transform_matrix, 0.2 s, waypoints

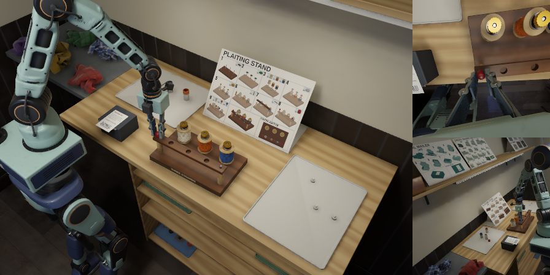R 333 -224 137, 0 0 -100, 20 -98 0, 21. Base. Camera -352 -980 1103, 56 43 -71, 60 -80 -1
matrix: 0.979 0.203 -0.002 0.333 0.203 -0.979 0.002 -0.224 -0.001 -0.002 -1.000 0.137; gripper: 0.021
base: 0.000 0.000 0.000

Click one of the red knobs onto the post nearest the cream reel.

matrix: 0.979 0.202 -0.001 0.333 0.202 -0.979 0.003 -0.224 0.000 -0.003 -1.000 0.132; gripper: 0.012
